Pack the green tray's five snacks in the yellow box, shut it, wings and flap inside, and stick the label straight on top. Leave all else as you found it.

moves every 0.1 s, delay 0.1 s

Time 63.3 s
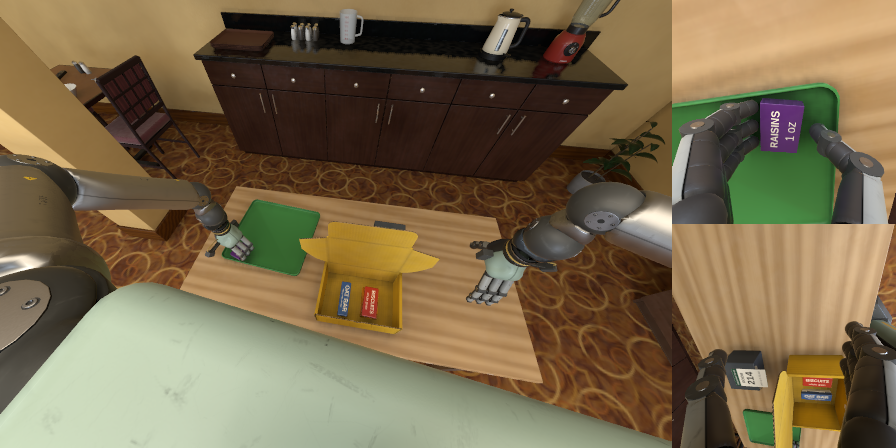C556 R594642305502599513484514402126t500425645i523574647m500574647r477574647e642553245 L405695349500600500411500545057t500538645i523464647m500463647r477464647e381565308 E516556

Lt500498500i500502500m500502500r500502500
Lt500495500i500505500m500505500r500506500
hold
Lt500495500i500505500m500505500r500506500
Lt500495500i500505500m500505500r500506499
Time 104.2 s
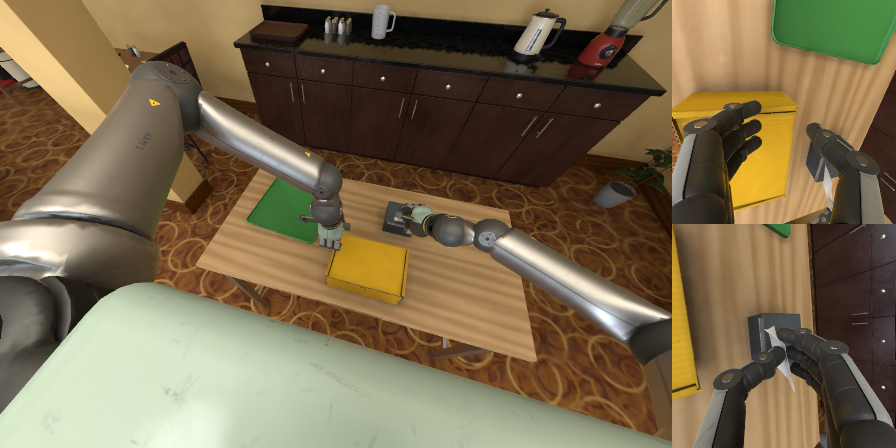C556 R560657360484571569521434573000t500493643i523502645m500508646r477513645e626593255 L499660347508595530525469592050t500534645i523467647m500467647r477467647e436546337 E516556

R486479484501501501500
R473487471503502502500
R464497461505502502500
R461501459505502502500e496515487
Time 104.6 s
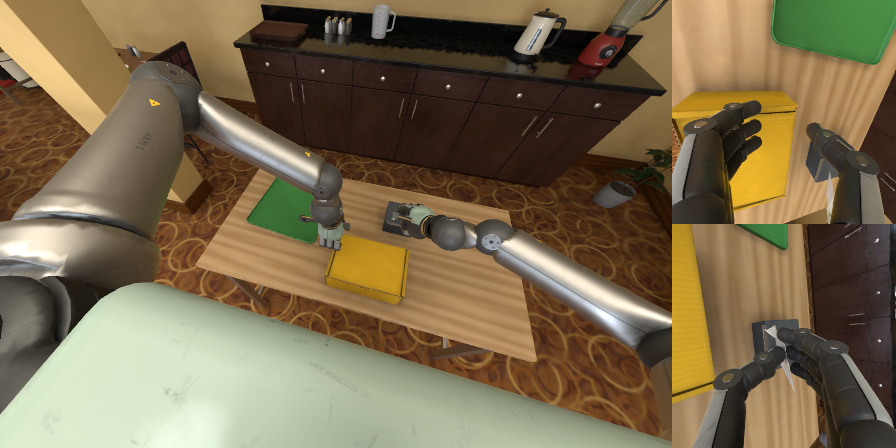C556 R554650353484569570523433571000t500493643i523502645m500508646r477513645e626593252 L499660347508595530525469592050t500534645i523467647m500467647r477467647e435546337 E516556

R462502460505502502500e494514491
R465502464505502502500e492514494
R470503468504502502500t500503499i500499500m500496499r500499500e489515499 L500499499
R472503470503502501500t500505499e485516506
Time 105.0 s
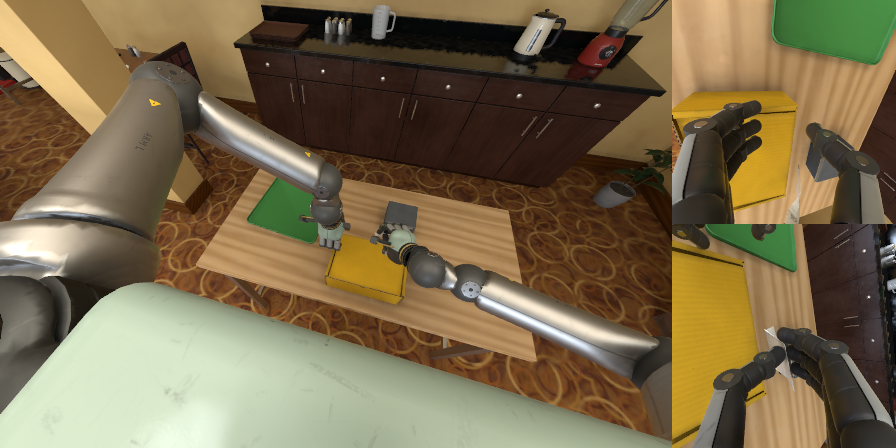C556 R538651337484564575527429566000t500493643i523502645m500508646r477513645e624600248 L499660347508595530525469592050t500534645i523467647m500467647r477467647e436546337 E516556

R474503472503501501500t500506497i500498499m500495498r500498499e479520507
R483510480503501500500t500507497i500497499m500494497r500497499e479523499
R494519489503501500500t500507496m500493497e484519493
R498522491503501500500t500507497i500497499m500492497e489514493
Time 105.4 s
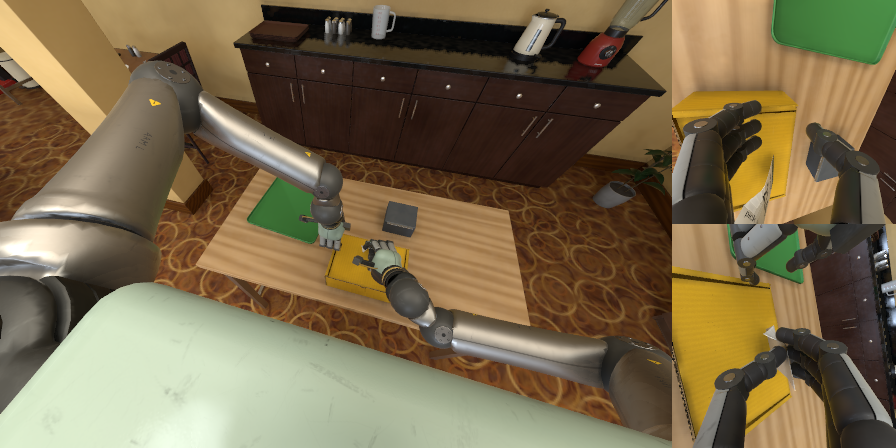C556 R528653326484561577529428563000t500494643i523500645m500508647r477512645e617608249 L500660347508595530525469592050t500534645i523467647m500467647r477467647e436546337 E516556

R497520489i500499500e492510495
R496517488t500502500i500501501m500494498r500502501 L510500499
R496516488t500500501i500503501m500495498 L524502498
R498515489 L539503497
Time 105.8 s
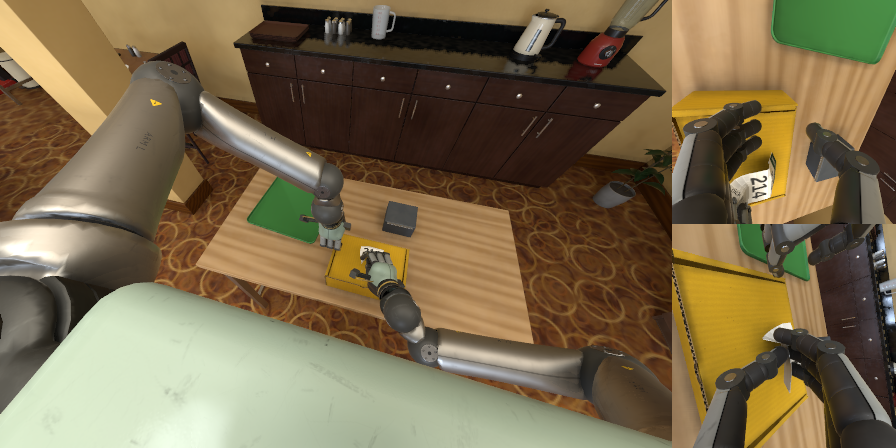C556 R527662321485559579529426561000t500495643i523499644m500509647r477510645e613613246 L501660347508595530525469592050t500534645i523467647m500467647r477467647e437547338 E516556

R499512492t500502499i500501500m500494498 L549504497e549508500
R499509495 L554504497e552509497
R499505497 L553505497e549511494
R499502498 L537509497e535511494
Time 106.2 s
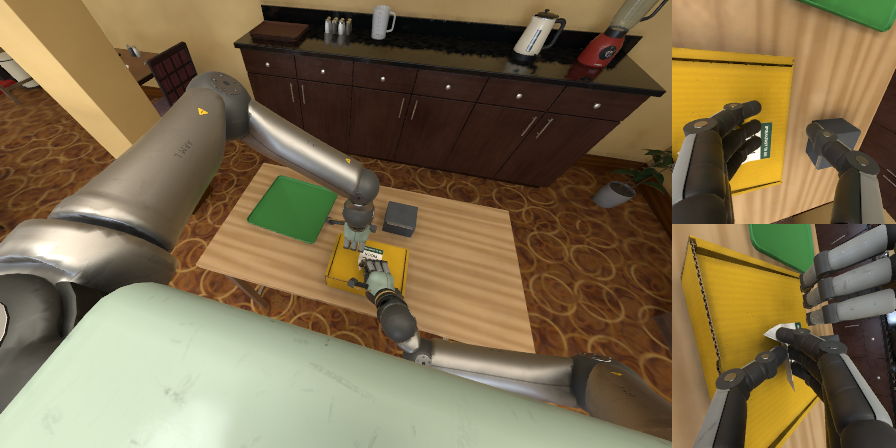C556 R526668318485559579529426561000t500494643i523501645m500509647r477512645e611615244 L521662346508595530525469592050t500534645i523467647m500467647r477467647e457550337 E516556

L520513498
L508510499
L501504499
hold
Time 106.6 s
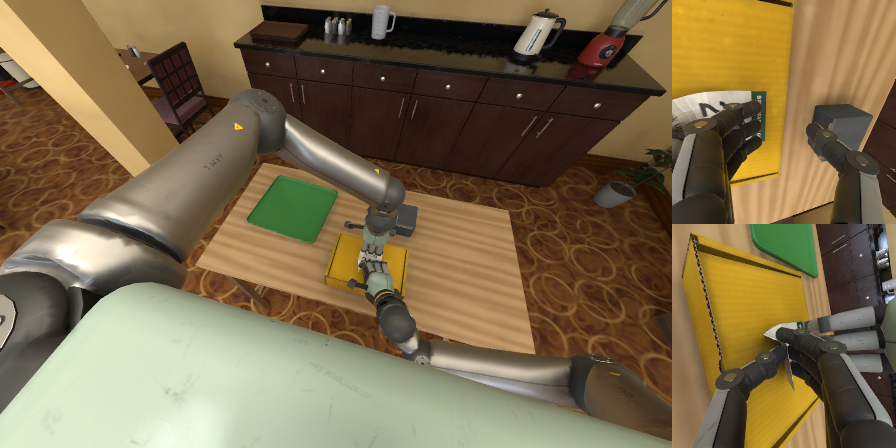C556 R525669318485559579529426561000t500494643i523501645m500508647r477512645e611616244 L532667346507595530525470592050t500534645i523467647m500467647r477467647e468555335 E516556

hold
L500503500
L501507501
L501508500
